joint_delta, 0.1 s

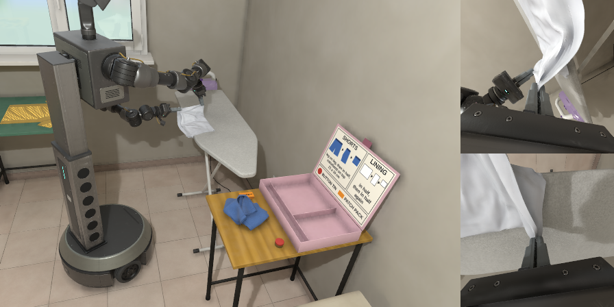R joints 69 -1 -53 42 -78 -53 131, 693 -82 173, 31 -5 -95, 31 95 4, 2. L joints 21 3 -81 87 63 -22 57, 538 -45 156, 97 -23 -7, 12 70 -71, 2. Torso joints 854. Base. Camera -648 -1543 1049, 64 56 -53, 70 -71 9

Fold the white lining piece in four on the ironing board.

R495522514545463498528503 L517499476513514478425498 B500500500
